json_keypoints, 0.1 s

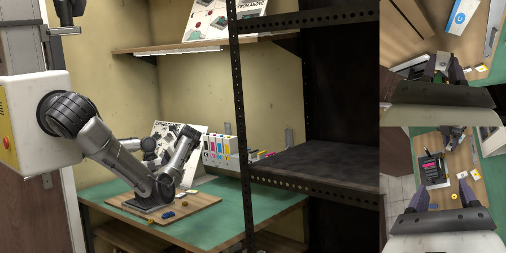R 541 86 204, -4 73 -68, 100 5 0, 65. L 576 301 64, -4 -22 -97, 85 -52 9, 29. Base. Camera -376 -1344 678, 57 80 -20, 80 -59 -10
{"right": {"points": [545.8, -1.6, 285.8, 499.0, 83.7, 203.7, 583.8, 87.8, 203.6]}, "left": {"points": [580.8, 327.5, 181.1, 597.0, 287.7, 66.3, 555.1, 313.4, 62.1]}, "base": [0.0, 0.0, 0.000]}

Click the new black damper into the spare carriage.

{"right": {"points": [550.4, 6.1, 278.8, 501.1, 99.8, 208.3, 585.7, 106.2, 208.6]}, "left": {"points": [571.2, 335.9, 211.7, 589.7, 277.5, 106.3, 556.7, 303.6, 95.0]}}
